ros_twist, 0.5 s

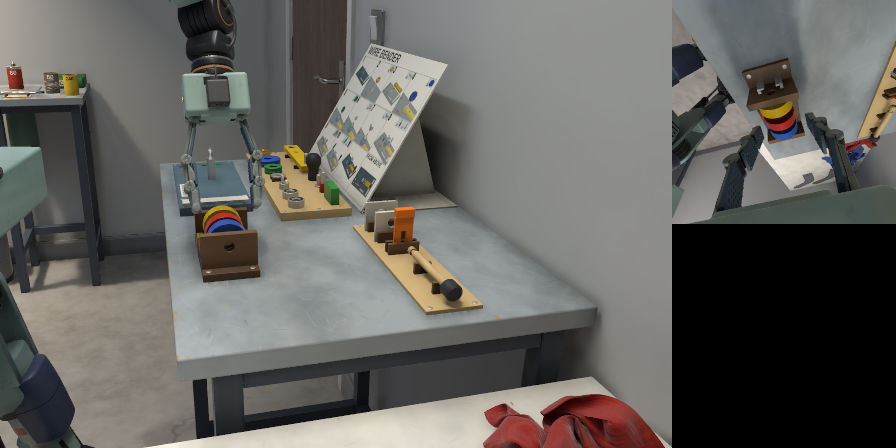R 372 120 93, 11 -45 -89, 98 22 1, 75. Base. Camera 470 -800 392, 7 94 -35, 100 -6 2

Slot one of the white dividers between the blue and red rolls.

twist: {linear: {x: 0.188, y: 0.027, z: 0.026}, angular: {x: 0.52, y: 0.12, z: -0.01}}
gripper: {position: 0.075}
cmd_vel: {linear: {x: 0.000, y: 0.000}, angular: {z: 0.000}}
